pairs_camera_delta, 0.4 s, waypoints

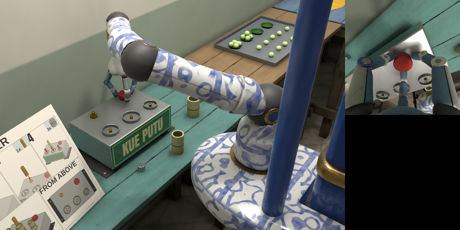R -165 -71 1323, 0 82 57, 98 12 -18, 43, tips 0 -29 146, 28 15 146, -23 17 146. Base. Camera 1573, 0 -82 -57

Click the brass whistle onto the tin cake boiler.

position x=+0 y=-23 z=-15 rotation rx=+0.0 ry=-4.9 rz=-3.4 grip=-1 index index_x=-1 index_y=+0 index_z=+0 middle middle_x=-1 middle_y=-3 middle_z=-1 | base forward=+0 left=+0 turn_left=+0.0
